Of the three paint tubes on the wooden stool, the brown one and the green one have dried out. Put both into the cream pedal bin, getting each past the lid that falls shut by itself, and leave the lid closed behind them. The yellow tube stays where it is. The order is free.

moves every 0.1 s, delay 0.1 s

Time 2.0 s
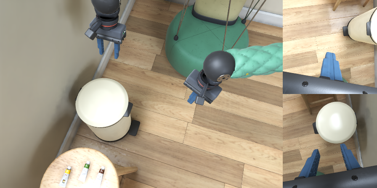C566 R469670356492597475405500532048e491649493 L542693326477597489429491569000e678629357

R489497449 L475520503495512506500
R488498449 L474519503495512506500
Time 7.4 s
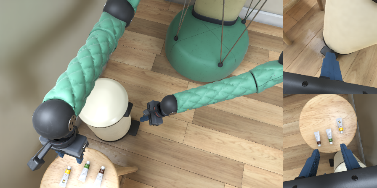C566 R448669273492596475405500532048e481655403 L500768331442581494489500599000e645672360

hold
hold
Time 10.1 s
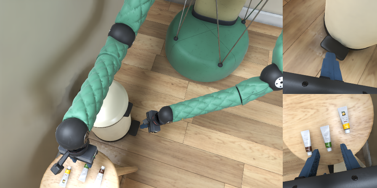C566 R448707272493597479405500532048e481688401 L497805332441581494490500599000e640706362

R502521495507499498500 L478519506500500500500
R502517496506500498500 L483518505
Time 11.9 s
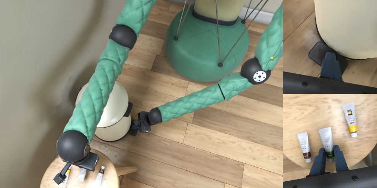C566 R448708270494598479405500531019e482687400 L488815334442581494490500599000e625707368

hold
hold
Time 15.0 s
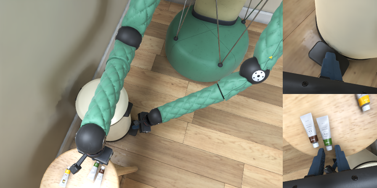C566 R459715276494599485409500540024e488694403 L488817334442581494490500599000e624707369

hold
R501498500
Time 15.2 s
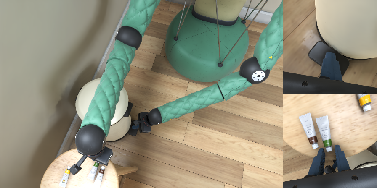C566 R459715276493599485408500540024e488694403 L488817334442581494490500599000e624707369

R501498501500500500476
hold
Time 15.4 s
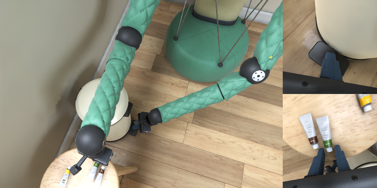C566 R459715276493599485408500540024e488694403 L488817334442581494490500599000e624707369

hold
hold
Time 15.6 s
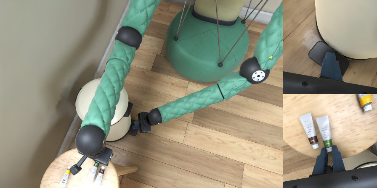C566 R459715276494599485408500540011e488694403 L488817334442581494490500599000e624707369

hold
R501491501498500501500
R501482501496500502500
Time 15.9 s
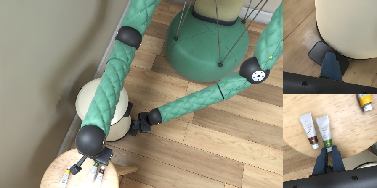C566 R459715276493599484408500540011e488694404 L488817334442581494490500599000e624707369

R501474501494500503500
R501471501493500503500
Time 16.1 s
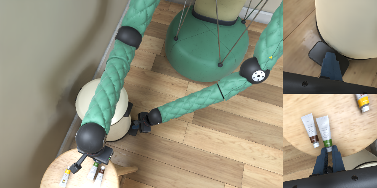C566 R459711276492598482408500540011e487695405 L488817334442581494490500599000e624707369

R501479501495500502500
R500490501
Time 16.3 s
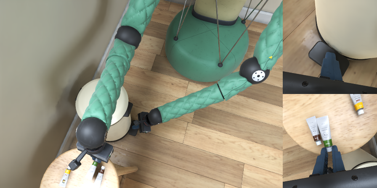C566 R460705276490597476408500540011e487695406 L488817334442581494490500599000e624707369

hold
hold
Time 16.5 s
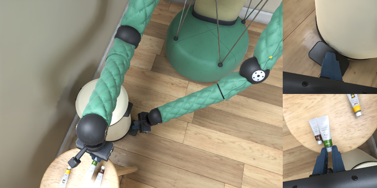C566 R460705276490597476408500540011e487695406 L488817334442581494490500599000e624707369

R505499503499502501500 L500499501
R510499505498505501500 L500500501
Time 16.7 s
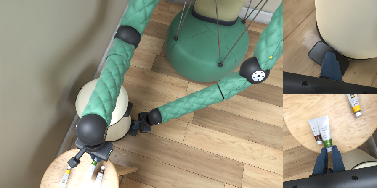C566 R460705276489597476408500540011e487696406 L488817334442581494490500599000e624707369

R515501507498507502500 L500502501
R517501508498508501500 L501504501
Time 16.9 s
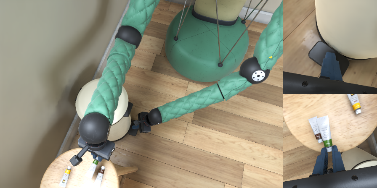C566 R462705278487596475410500544011e489698407 L488817334442581494490500599000e624707369

R518502508498508501500 L501507501
R517502508498508501500 L501509501
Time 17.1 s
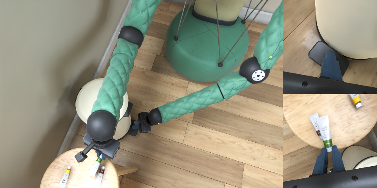C566 R467706280485595474414500551011e492701409 L488817334441581494490500599000e624707369

R517502508499508502500 L500511501
R516501508499508502500 L500512501
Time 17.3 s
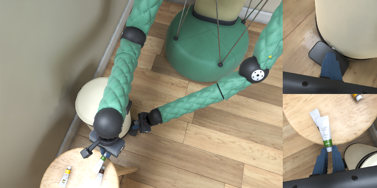C566 R470707282482595474417499556011e494703411 L488818334441581494490500599000e622707370

R514500506498507501500 L500512501
R510500505499505500500 L500511501
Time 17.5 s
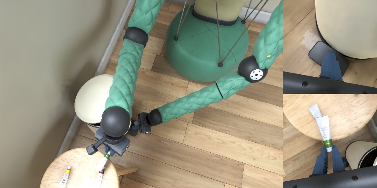C566 R472707283480594474420499559011e497705411 L488820334441581494490500599000e621707371

R506500503 L500509501
L501508501
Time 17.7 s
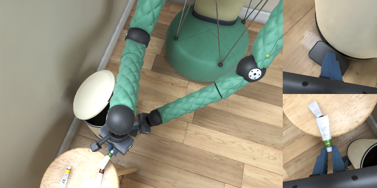C566 R474707283479594474421500562011e498706412 L488821334441581494490500599000e620707371

L501507501
L501506501
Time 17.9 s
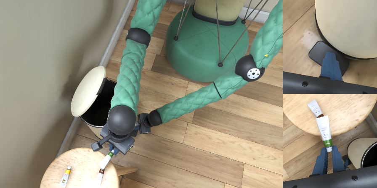C566 R474707283479594475421499562011e498706412 L488822334441581494490500599000e619707372

L501505501
L501504501
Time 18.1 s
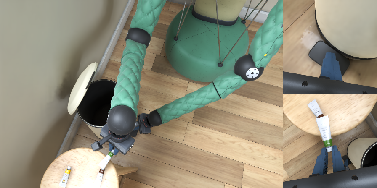C566 R474707283479594475421500562011e498706412 L488823334441581494490500599000e618707373

hold
hold
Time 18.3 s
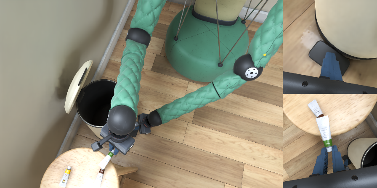C566 R474707283479594474421500562011e498706412 L488824334441581494490500599000e618707373

hold
R495503513499505502500
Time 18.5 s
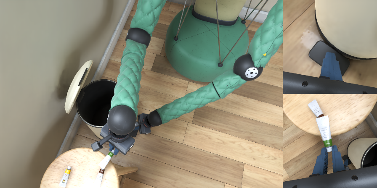C566 R474707284479594474422499562011e498706412 L488824334441581494490500599000e618707373

R489508528497509503500
R484514539497513503500
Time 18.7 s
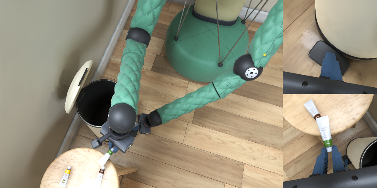C566 R472709289476593474426499567011e497709417 L488824334441581494490500599000e618707373

R483515543497515503500
R482518546497516504500
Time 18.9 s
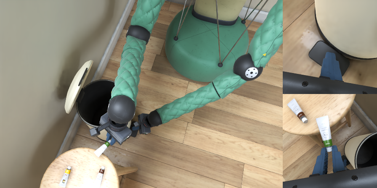C566 R468713298471592475433500575011e498714425 L488824334441581494490500599000e618707373

R483518545497515504500
R483522545497516504500
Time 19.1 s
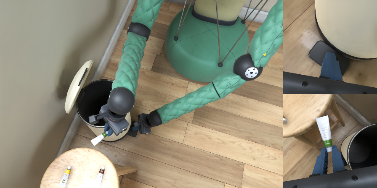C566 R465717308466591476442500581011e499718434 L488824334441581494490500599000e618707373

R485525543497515504500
R488529540499510502500
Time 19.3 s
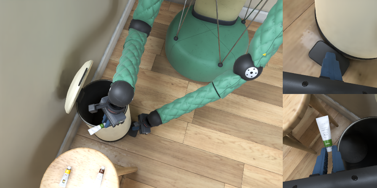C566 R461722317461589478452500588011e501722443 L488824334441581494490500599000e618707373

R490533537501504499500e501511538
R492537534502500497500e499509537
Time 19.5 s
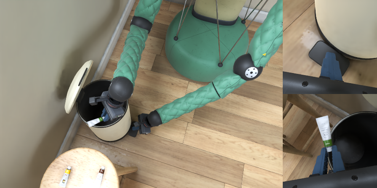C566 R459729325461590480455500589011e501724452 L488824334441581494490500599000e618707373

R494539532502500497500e502508535
R495541531502500497500
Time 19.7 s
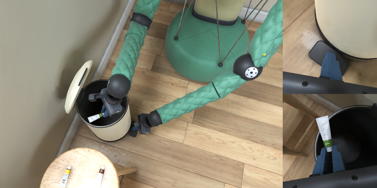C566 R458738332463591481454500589011e502726459 L488824334441581494490500599000e618707373

R495539529501500497500
R496533524501500498500
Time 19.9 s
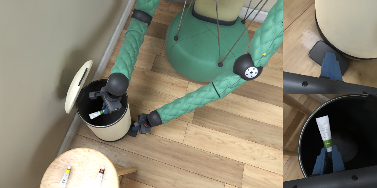C566 R457747338465592482455500589011e503728466 L488824334441581494490500599000e618707373

R497526518501500499537
R498513509
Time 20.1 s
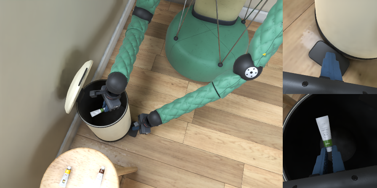C566 R456753342466592483455500589011e504728471 L488824334441581494490500599000e617707373

R500503503
hold
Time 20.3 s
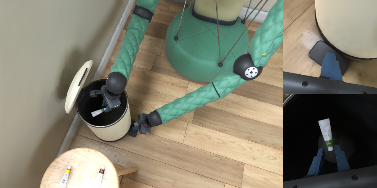C566 R456754343466592483455500589046e504728472 L488824334441581494490500599000e617707373

hold
hold
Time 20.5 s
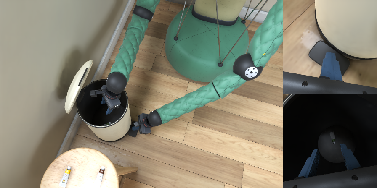C566 R456754343466592483455500589048e504728472 L488824334441581494490500599000e617707373

hold
hold
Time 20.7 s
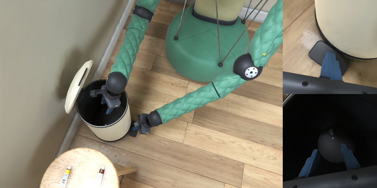C566 R456754343466592483455500589048e504729472 L488824334441581494490500599000e617707373

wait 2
R500499500
hold
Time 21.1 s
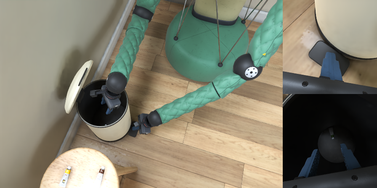C566 R456754343466592483455500589048e504728472 L488824334441581494490500599000e617707373

hold
R501498500
hold
R501496499
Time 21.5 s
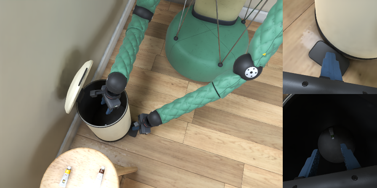C566 R456754343466592483454500589048e504729471 L488824334441581494490500599000e617707373

R502486492
R503473483499500501500
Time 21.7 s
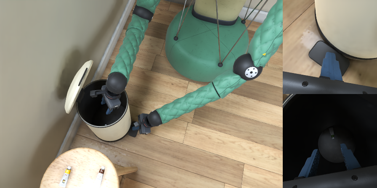C566 R456752341466592483454500589048e504728470 L488824334441581494490500599000e617707373

R505461475498500502500
R506456472499500503500
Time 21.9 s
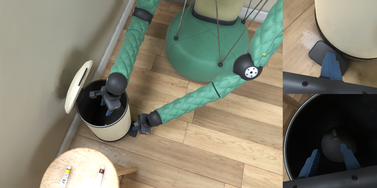C566 R457745336465592482454500589048e503728465 L488824334441581494490500599000e617707373

R506453468498500503500e491490462
R505456468498500503500
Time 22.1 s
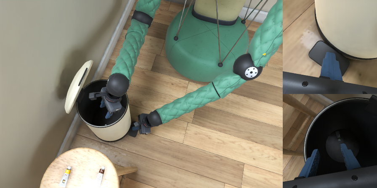C566 R458736330463591481454500589048e502726457 L488824334441581494490500599000e617707373

R504458466499498502500
R505462463500495501500
